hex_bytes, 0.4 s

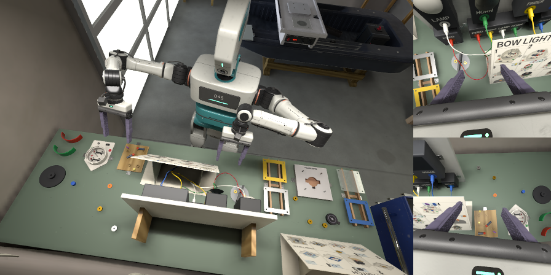R -348 784 480, -9 88 -47, -95 6 29, 103. L 156 859 417, -13 93 -35, -98 -7 17, 94. Base. Camera 1112, 5 85 53, 100 -6 0

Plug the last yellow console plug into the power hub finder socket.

80080080080080080032597E4AE6E18107D388B32B800800800
